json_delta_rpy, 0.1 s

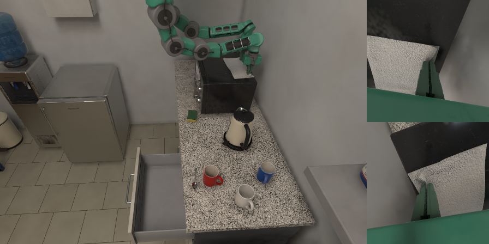R 564 -73 1167, 1 0 -100, -100 0 -1, 2. L 563 120 1170, 0 0 -100, 100 -1 0, 1. Base. Camera 29 -1355 1953, 5 73 -69, 100 -6 1

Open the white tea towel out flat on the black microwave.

{"right": {"grip": 0.00}, "left": {"grip": 0.00}}
